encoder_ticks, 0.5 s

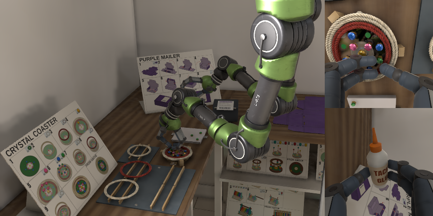R joints 37 2 108 31 -88 -57, 579 -382 932, 90 38 -21, 18 12 98, 26, tips 0 -22 145, 12 21 146, -12 21 146. L joints -34 10 96 -20 -73 -149, 510 -33 809, -4 1 -100, 100 -6 -4, 3, tips 0 10 129, 12 -12 131, -12 -8 129. Torso joints 598. Base. Camera -30 1235 1546, 38 -84 -38, -92 -39 -5
2474,2074,3275,2403,1051,1405,26,0,-22,145,12,21,146,-12,21,146,1657,2166,3137,1826,1213,355,3,0,10,129,12,-12,131,-12,-8,129,598,0,0,2048

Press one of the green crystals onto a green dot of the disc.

2474,2074,3275,2403,1051,1405,11,0,-14,143,12,15,144,-12,15,145,1668,2161,3156,1856,1171,337,12,0,15,129,12,-14,130,-12,-13,130,598,0,0,2048
